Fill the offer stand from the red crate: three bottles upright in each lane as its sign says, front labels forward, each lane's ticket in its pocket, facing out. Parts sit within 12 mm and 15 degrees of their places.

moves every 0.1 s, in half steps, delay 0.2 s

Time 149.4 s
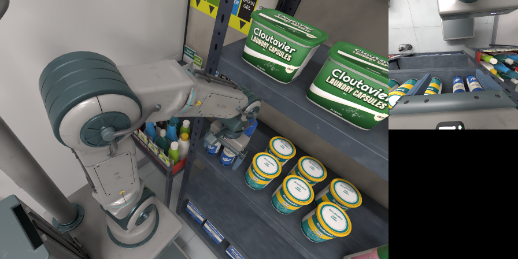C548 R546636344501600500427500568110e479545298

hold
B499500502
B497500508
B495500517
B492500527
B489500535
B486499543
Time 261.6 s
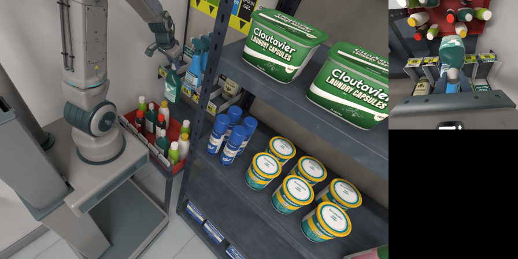C548 R502627461530591529428501570027e453524380

R485414590
R496430601
R508450612
R517464617
R525482622e543544598
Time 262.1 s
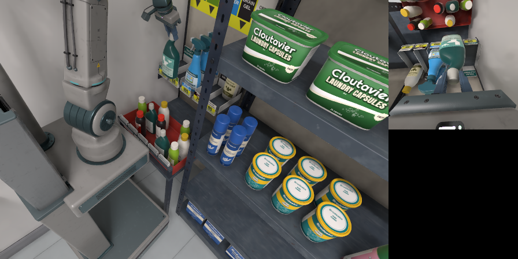C548 R498604482530591527430502571027e453525385

R533492623
R539504619
R541510612
R540516601
R541520585
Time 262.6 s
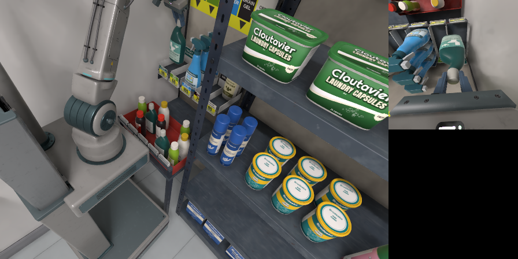C548 R505602512530591527430502571027e462537410

R540520562503498500500
R535518541
R520508519
hold
R499494499
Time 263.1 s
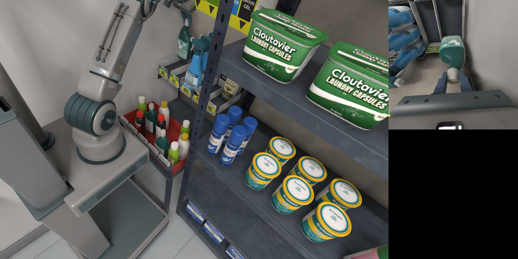C548 R515608530530591528429501571027e470556429

hold
hold
hold
hold
hold
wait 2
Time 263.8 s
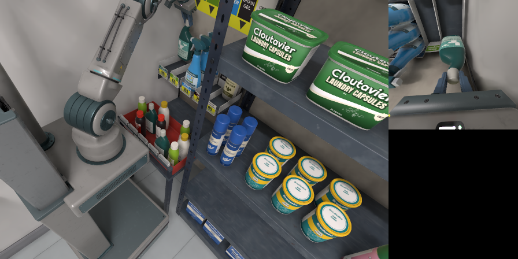C548 R515608530530591528429501571027e470556429

R500494497
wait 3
R500512500
R501528501
R504542501
R506544503
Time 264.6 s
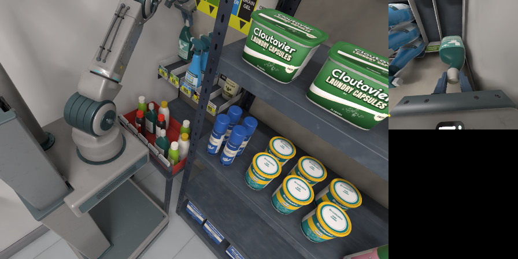C548 R515609530530591529429501571027e470556429

R504542501
R504534504
R503522503
R501512501
R501504499
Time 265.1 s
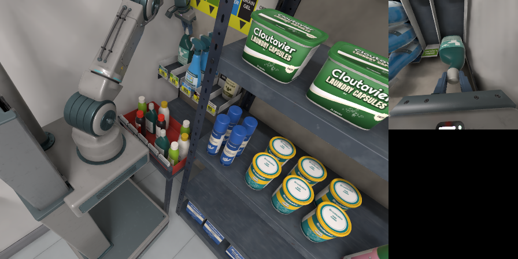C548 R516620531530591528429501571027e471559431

R501506499500500500510
hold
hold
R500500500
hold
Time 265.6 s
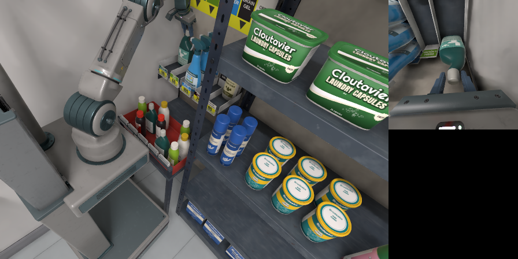C548 R516622531530591529429501571037e472559431

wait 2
R500486500
R500470500
R499450499
R498442496500500500512
R491450486499498501500
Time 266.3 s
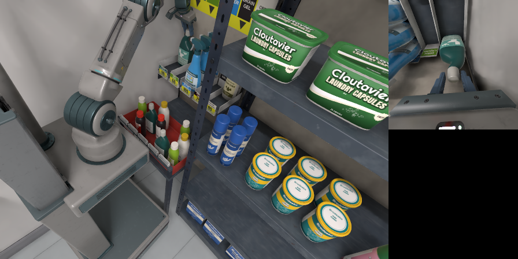C548 R516619531530591529429501571037e472559431

R485472472497492503500
R477496457497486503500
R471514446497484503500
R462532438496482504500
R459548429493478504500
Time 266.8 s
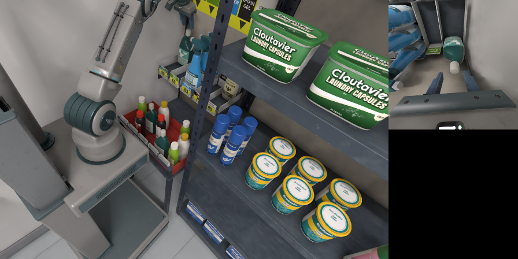C548 R514611526527592529426501567049e471553426

R458562422493476504500
R456572418493474504500
R455582417493472504500
R456590415492472506500
R459598415490472505500
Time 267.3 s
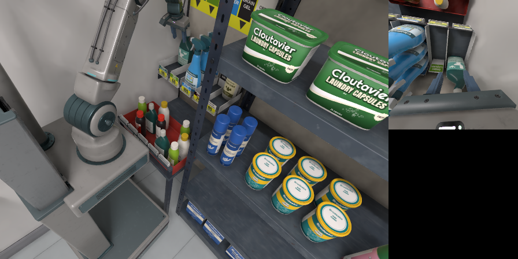C548 R504623509519594529414501552049e469540412

R462602418492472503500
R465606423493472502500
R471608426493472502500
R478610436493474502500
R484610444494474503500
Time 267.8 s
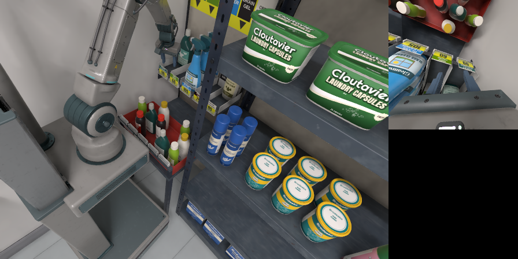C548 R494648488510596526404502529049e471538406

R493608455494476503500
R497602462496478502500
R502594469497482500500
R502586474497484500500
R505570483497486500500
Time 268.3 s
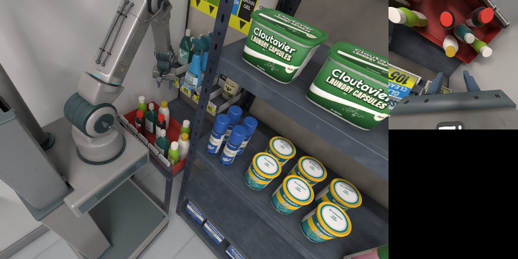C548 R490676475503597523400501507049e480546413

R507556490499490499500
R504536496500494500500
R501518499500498500500
R500504500
hold
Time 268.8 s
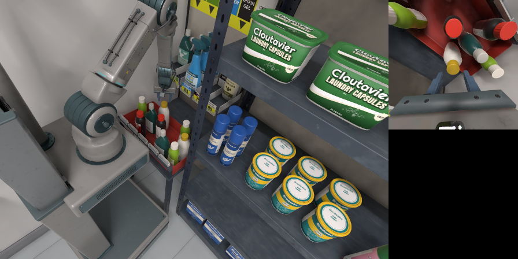C548 R491693471500598521400501496049e485556421

hold
hold
hold
R500512500
R501524499
R501534499
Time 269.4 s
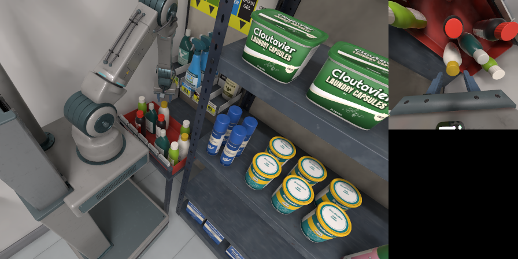C548 R491693471500598521400501497049e485557421

R501534499
R499528499
R500520500
R500510500
hold
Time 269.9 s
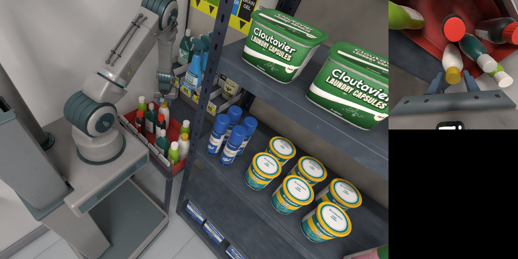C548 R491701471500598521400501497049e486562426

hold
R500500500500500500460
R500500500500500500460
R500500500500500500460
R500498500500500500490
R500498500500500500490
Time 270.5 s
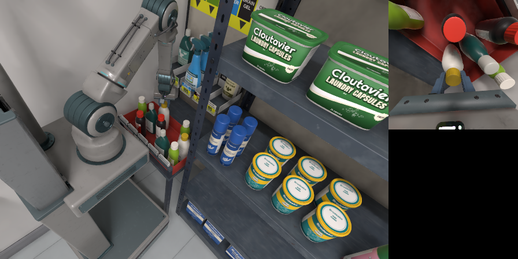C548 R491702471500598521400501497034e486563427

R500498500500500500490
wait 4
R500486500
R500468500
R500442500
R500416497
R500392500
R500376500
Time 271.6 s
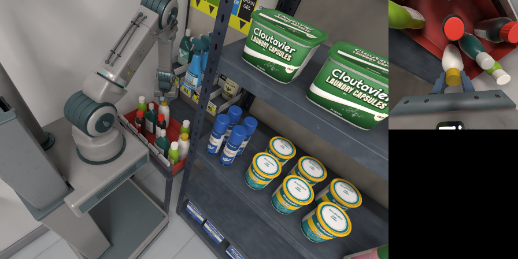C548 R491697471500598521400501497035e486559423

R500366500e487428411
R501362499501502499500
R511362491501518499500
R519364482501536499500
R529368472501558499500
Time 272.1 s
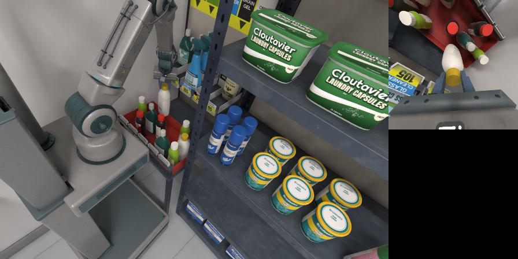C548 R491667470500598520400501497035e483541404

R539372468501572499500
R550380462501586499500
R557386457501596499500
R562396454501604499500
R569402455501608499500
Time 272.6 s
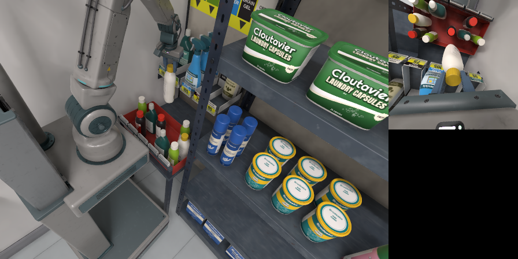C548 R499635463510598518411501546035e466527386

R576414456501608499500
R582424459501608499500
R589440463501610499500
R594452470500610497500
R598468477500608497500
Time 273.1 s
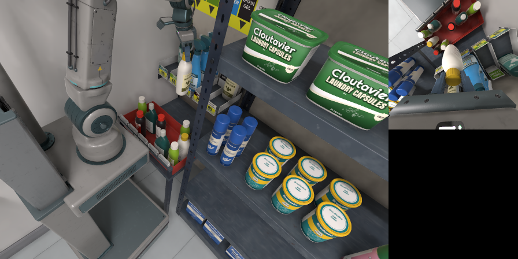C548 R516612452520598503483501598035e460525380

R596478483500606497500
R594488490501604499500e568538550
R593496497501600499500
R591506503501592499500
R584510507500582497500
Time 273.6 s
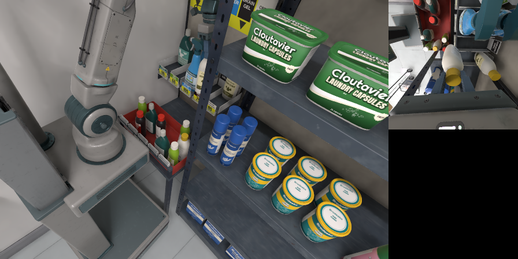C548 R542605446513598484576500566035e477534394

R573514513500566497500
R564516519499552499500
R550518525500530500500
R539520528
R520510519
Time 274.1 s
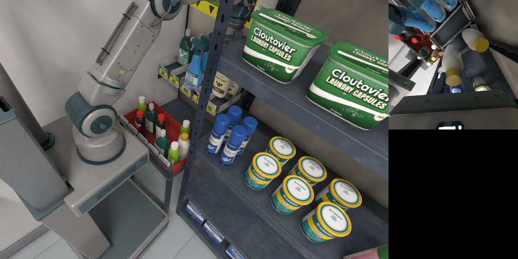C548 R560608448503598480599500514035e490546405

hold
R499494499
hold
hold
R500512506
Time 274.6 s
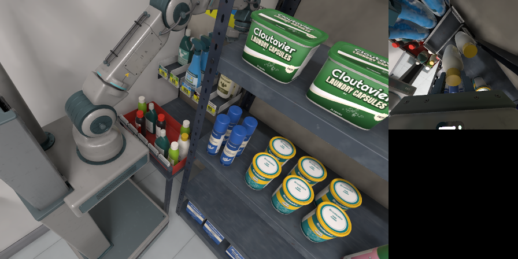C548 R565611452502598480600500509035e496553409

R503526508
R505542510
R504544507
R504542504
R504532504
